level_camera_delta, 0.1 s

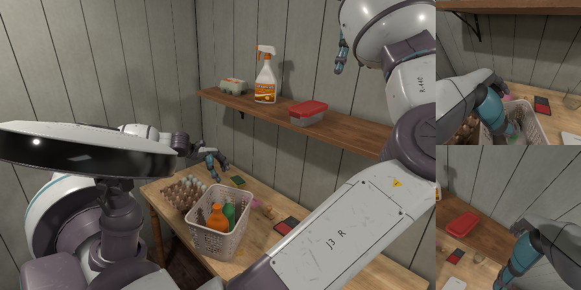R 375 148 782, 0 100 0, 79 0 62, 119, tips 21 -14 152, 30 130 154, 6 130 155. L -1 663 1040, 49 85 -20, -37 -1 -93, 77, tips 21 -9 153, 30 -106 154, 6 -106 154. Camera 1781, -1 45 89, 100 3 0

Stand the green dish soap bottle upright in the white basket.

R501500500 L497484502500500500499t500500500i500499500m500500500
